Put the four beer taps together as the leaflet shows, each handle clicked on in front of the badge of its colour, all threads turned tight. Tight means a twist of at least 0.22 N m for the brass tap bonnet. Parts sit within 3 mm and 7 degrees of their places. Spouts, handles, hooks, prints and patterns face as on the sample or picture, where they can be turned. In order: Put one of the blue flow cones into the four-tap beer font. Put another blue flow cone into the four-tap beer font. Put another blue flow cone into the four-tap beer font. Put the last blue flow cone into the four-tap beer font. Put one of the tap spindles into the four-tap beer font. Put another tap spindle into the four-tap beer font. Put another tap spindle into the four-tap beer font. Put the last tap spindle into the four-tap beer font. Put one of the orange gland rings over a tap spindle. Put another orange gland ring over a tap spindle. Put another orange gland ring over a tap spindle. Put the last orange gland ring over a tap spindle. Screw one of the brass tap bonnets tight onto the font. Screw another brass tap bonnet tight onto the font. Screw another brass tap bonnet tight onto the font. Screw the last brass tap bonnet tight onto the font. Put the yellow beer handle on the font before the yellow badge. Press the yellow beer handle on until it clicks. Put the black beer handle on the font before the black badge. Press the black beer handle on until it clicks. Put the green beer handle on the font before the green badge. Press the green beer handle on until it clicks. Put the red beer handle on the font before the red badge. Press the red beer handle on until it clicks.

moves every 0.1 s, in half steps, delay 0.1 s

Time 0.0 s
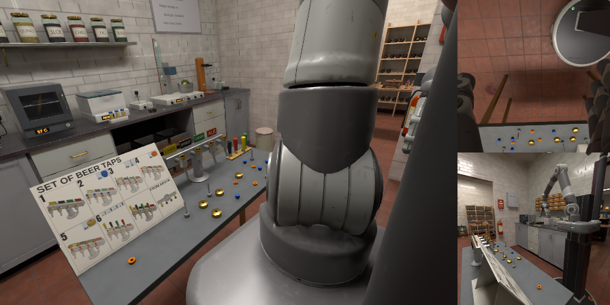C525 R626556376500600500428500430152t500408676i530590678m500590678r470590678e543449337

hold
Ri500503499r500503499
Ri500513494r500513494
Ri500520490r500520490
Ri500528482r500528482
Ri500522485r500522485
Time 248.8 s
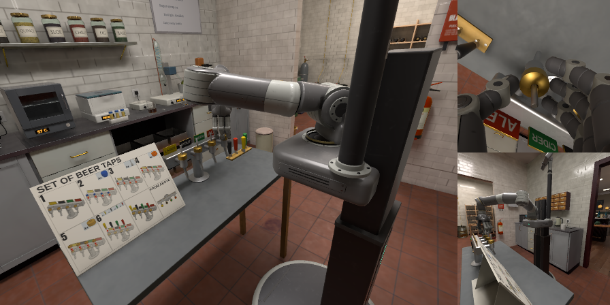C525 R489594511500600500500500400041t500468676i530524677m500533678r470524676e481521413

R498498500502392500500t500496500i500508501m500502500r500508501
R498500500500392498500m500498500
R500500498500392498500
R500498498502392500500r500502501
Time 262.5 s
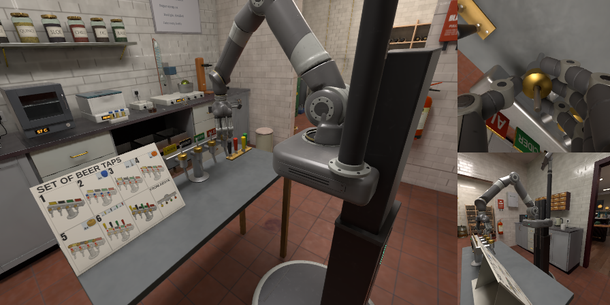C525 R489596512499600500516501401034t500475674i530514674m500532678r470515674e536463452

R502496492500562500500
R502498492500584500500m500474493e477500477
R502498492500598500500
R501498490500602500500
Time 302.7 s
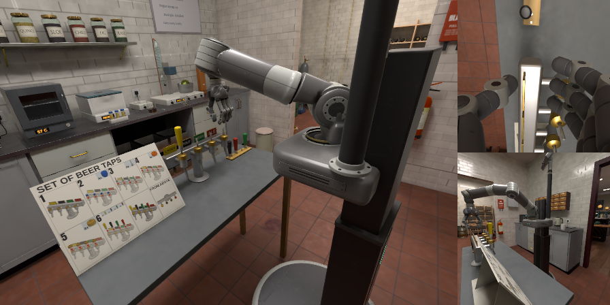C525 R484581535502600497575496434042t500466676i530532678m500532678r470531678e489504436

R540570571502526500500
R532580560502526498500
R523584545502520498500
R514580529502512500500
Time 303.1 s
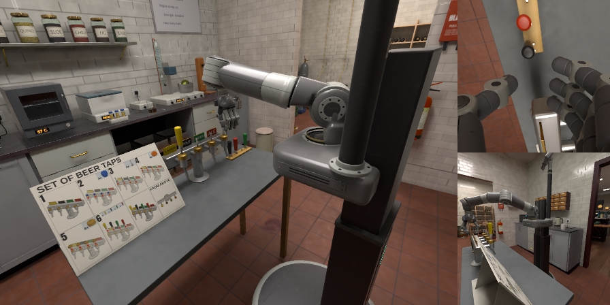C525 R493597550503600496560495420042t500466676i530532678m500532678r470531678e491516453

R507562514
R502542504e496530504
R498520498e494518496
R498506498
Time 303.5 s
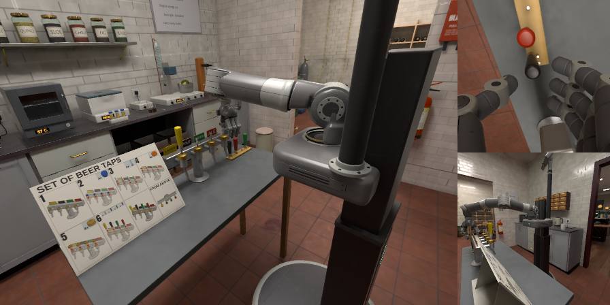C525 R495610553503600496557496418042t500466676i530532678m500532678r470531678e492526457

hold
hold
R502520500
R502540502
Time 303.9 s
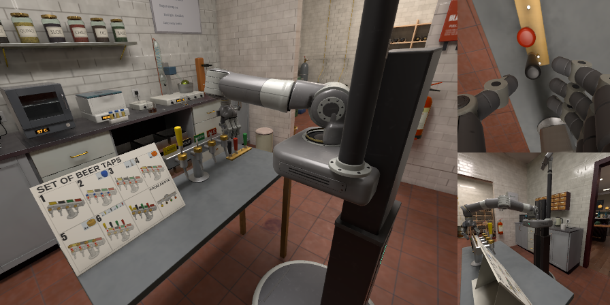C525 R494610553502600497557496418042t500466676i530532678m500532678r470531678e491527457

R502546502
R500542500
R500532498
R500522500
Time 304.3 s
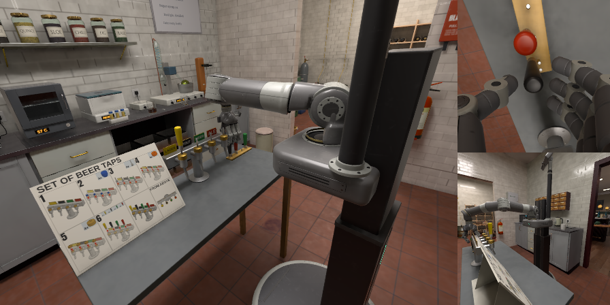C525 R495620553502600497557496418042t500466676i530532678m500532678r470531678e491532458

R500512500
R500504500
hold
hold
Rt500508500i500492500m500492500r500492500
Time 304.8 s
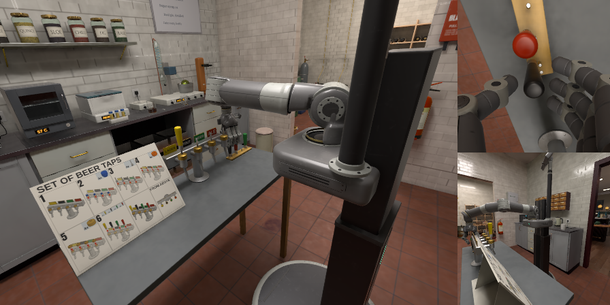C525 R495622553502600497557496418042t500466676i530532678m500532678r470531678e491533458

Rt500511500i500489500m500488500r500489500
Rt500511500i500489500m500488500r500489500
Rt500501500i500499500m500499500r500499500
Rt500503499i500500499m500499499r500500499
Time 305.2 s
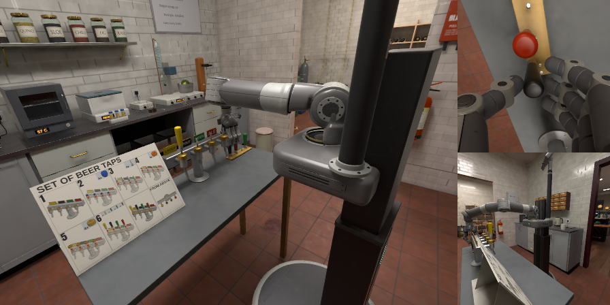C525 R495622553502600497557496418025t500475676i530522678m500523678r470521678e491533458

Rt500506497i500499499m500497498r500499499
R500492500
R500478500t500506498i500497500m500496499
R500454498m500495499
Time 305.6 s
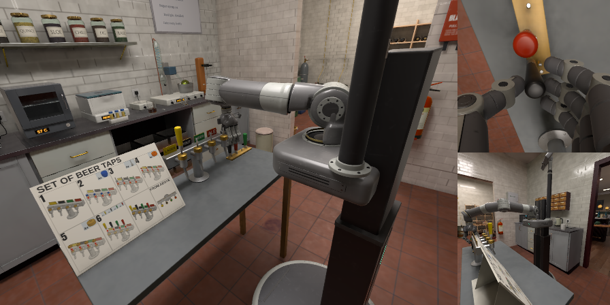C525 R495621553502600497557496418024t500477674i530521677m500524678r470521677e491533458

R500426494r500499500e499462488
R497406488500496500500m500494499
R497400478498488500500m500493498r500499500
R496398470498482500500r500499500
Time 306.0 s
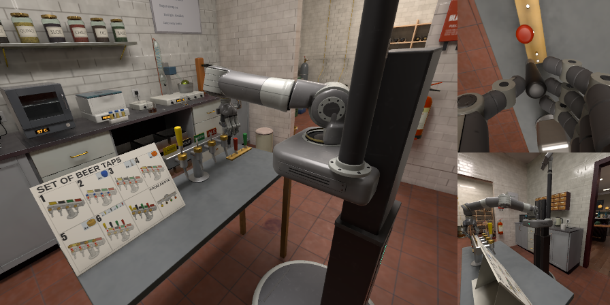C525 R494604551502600497559497420024t500477674i530520677m500524678r470520677e491524455

R492400461500480500500i500499500
R489404451500478500500
R485410443498478498500e501438444
R482418435498478498500m500493498
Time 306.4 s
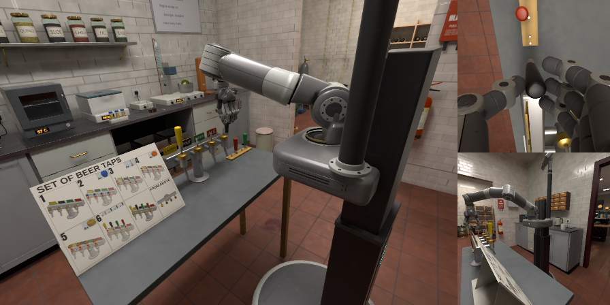C525 R492582541502600498571497430024t500477674i530519677m500524678r470519677e491508446

R476428426498476498500r500499500
R469436420498476498500
R459444417498478500500
R449456417498478500500
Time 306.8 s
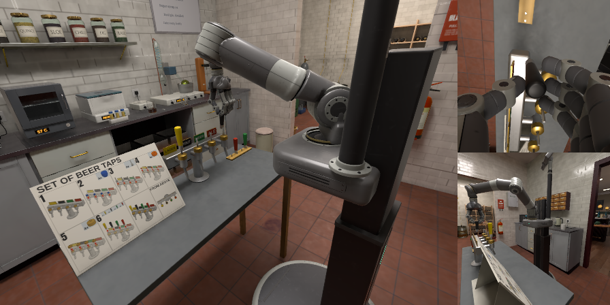C525 R486567525503600499582497443024t500477674i530519677m500524678r470519677e492495430

R441468416498476498500
R437478414498476498500
R437486414498478500500e504492430
R443488410500478500500
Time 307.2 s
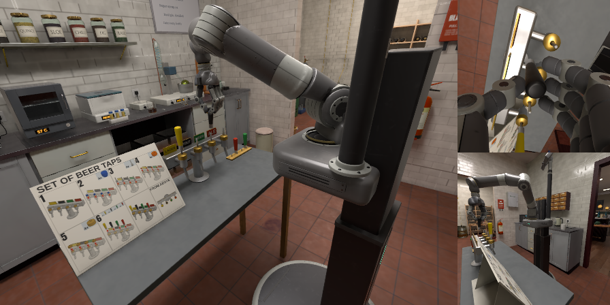C525 R473560506503600499591496459024t500477674i530519677m500524678r470518677e494488413

R450488405500478500500
R460490405498482500500
R467492414498490500500
R476498434498496498500
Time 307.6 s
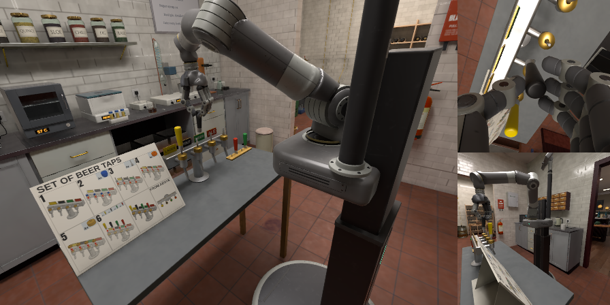C525 R463558485503600500596497473024t500477674i530519677m500524678r470518677e497486396

R485506455
R491510475
hold
hold
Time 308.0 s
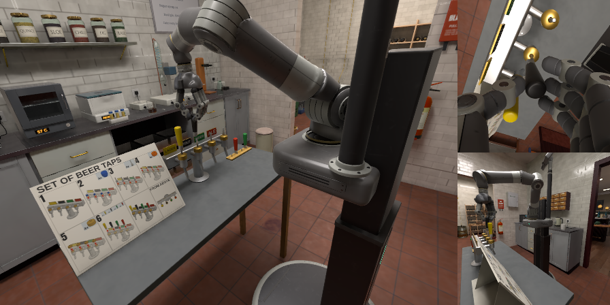C525 R460559477504600499596496474024t500477674i530519677m500524678r470518677e498487388

hold
hold
R498502500496498494500t500504500m500492498
R494504502495500488500
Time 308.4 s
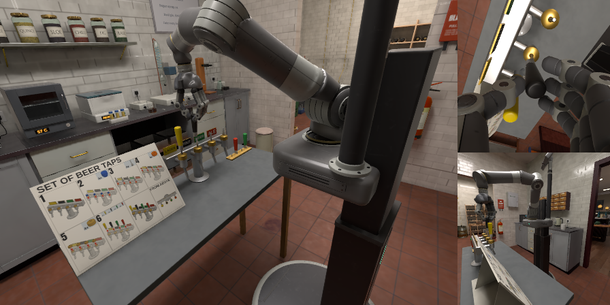C525 R460559477505600499596495474024t500477674i530519677m500524678r470518677e498486388

R494510504496500492500
R498516502
R504516500500500500500
R502514500
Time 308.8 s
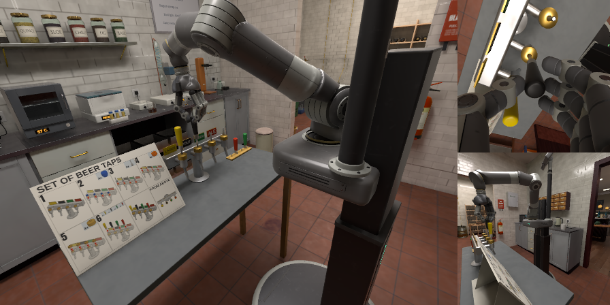C525 R459562477510599496596489474023t500477676i530519677m500524678r470518677e496488391

R500510500t500506499i500499500m500491498r500499500
hold
hold
hold
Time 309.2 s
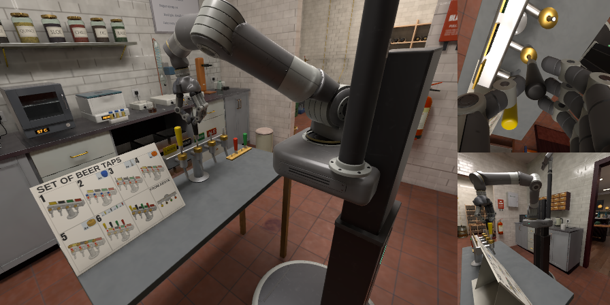C525 R459563477510599496596489474023t500478676i530518677m500524678r470518677e496489391

R500494500
R500486500
R500482500t500506498i500498500m500489497r500499500
R500484500
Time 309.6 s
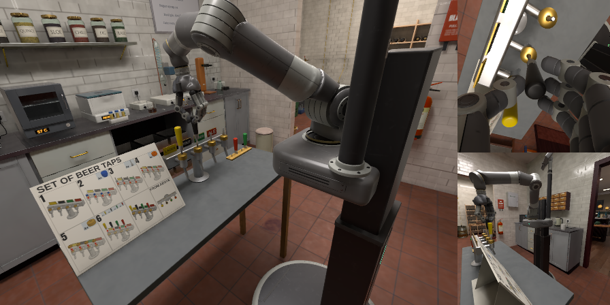C525 R459561477510599496596489474023t500477676i530518677m500524679r470517677e496488391

hold
R500496502
hold
hold
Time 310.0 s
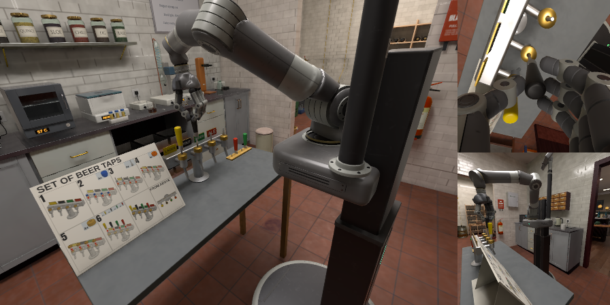C525 R459559477510599496596489474023t500477676i530516677m500523679r470517677e497487391

R504500500502500504500
R506502500504500506500
R504508500
R500516500500500502500
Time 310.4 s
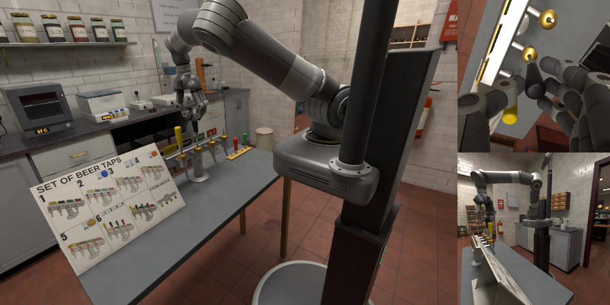C525 R460560477507600498596492474023t500477676i530516677m500523679r470517677e498487390

R500520502
R500516500
hold
hold
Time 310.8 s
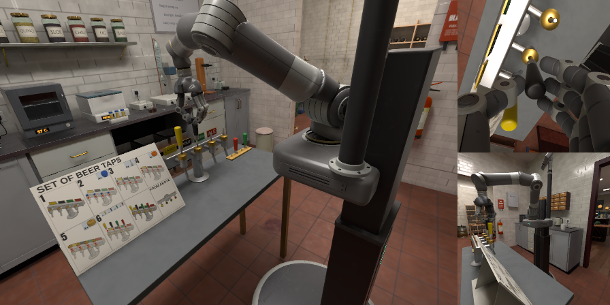C525 R460563477507600498596493474023t500477676i530516677m500523679r470517677e497488389

hold
hold
R502506500t500505498m500492497
R500514500t500502499m500497499
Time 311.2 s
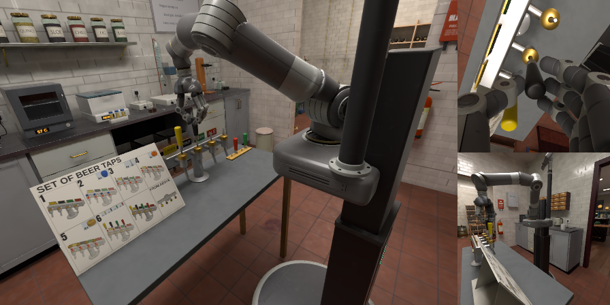C525 R460564477507600498596493474023t500477676i530516677m500523679r470517677e497488389

R500520500t500499500i500501500m500501500r500501500
R502526500502500502500t500498500i500502500m500502500r500502500
R504548498502500506500t500497500i500504500m500503500r500504500
R504570496504500508500t500495500i500505500m500504500r500505500e485536479
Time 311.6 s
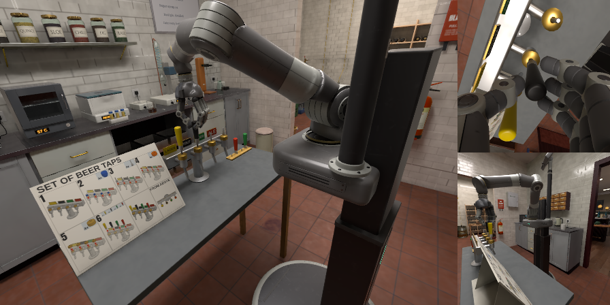C525 R460569477505600498596494474026t500476676i530517677m500525679r470518677e496490388

R502580498504500508500t500489500i500514501m500510500r500513501e481544479
R500578500502500506500i500514501m500507499r500513501
R502564500502500504500
R502546500
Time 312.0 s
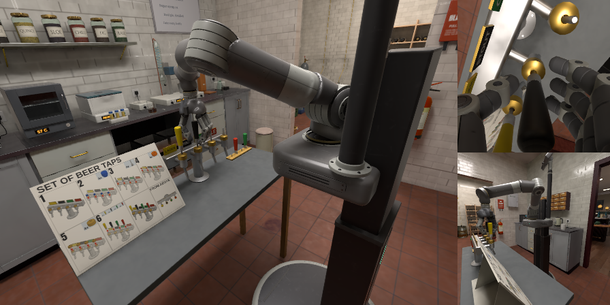C525 R460587477501600500596499474043t500467676i530530678m500533678r470530678e492499385

R500528498
R500520500r500501500
R500516502
R500518500
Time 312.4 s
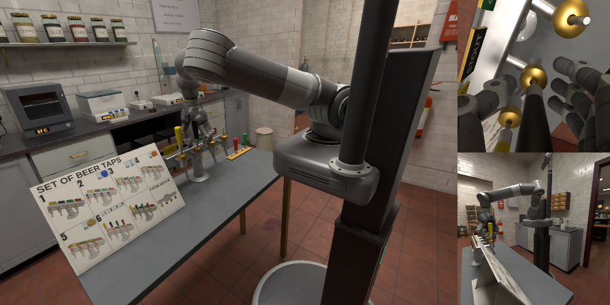C525 R460592477500600500597500474046t500465676i530533678m500534678r470533678e490503385

R500524498
R500530498
R502530500
hold
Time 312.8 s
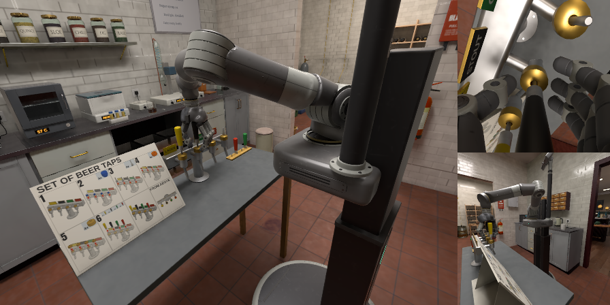C525 R460593477499600501597501474046t500465676i530533678m500534678r470533678e490503385

hold
R502502500t500503499i500499500m500499500
R504472502t500506499i500497500m500498500r500498500
R509432509t500502499i500499500m500499500r500500501
R519404517t500504499i500498500m500498500r500498500
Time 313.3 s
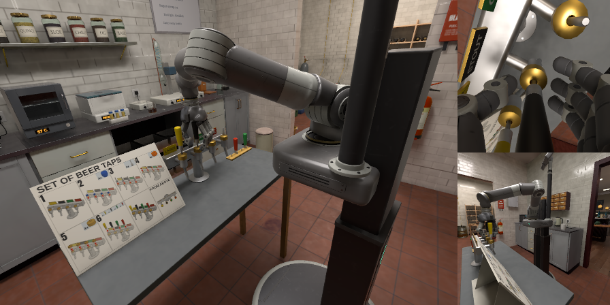C525 R460591477500600500597500474043t500466676i530532678m500533678r470533678e491502385

R534410534t500498500i500501500m500499500r500499500e521448525
R547430551i500501500r500499500e516456539
R558462566i500501500e507468553
R568492576
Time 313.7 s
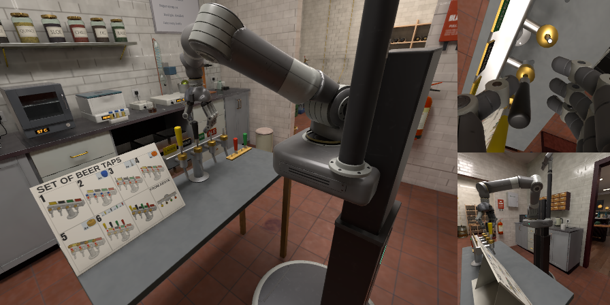C525 R467572484500600500597500474041t500468675i530532678m500532678r470532678e495490390

R567514580
R563526580500500498500
R561532582
R557534584500500498500
